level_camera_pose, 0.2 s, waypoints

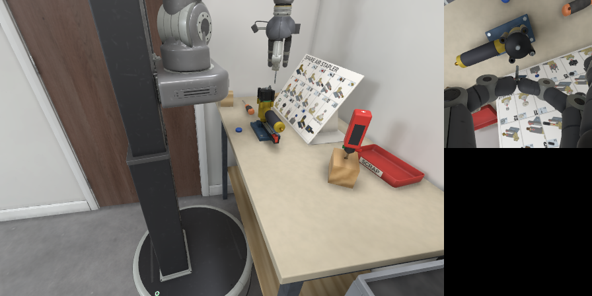R 205 208 877, 1 100 0, 27 -1 96, 1, tips 0 -15 158, 30 99 175, 0 10 160, -30 102 174. Base. Camera 1295, -1 54 84, 100 1 0
R551552469501600500527499596001t500500500i500500500m500500500r500500500 B500500500

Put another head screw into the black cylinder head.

R551554467501600500534499594000t500505497m500493495r500506496
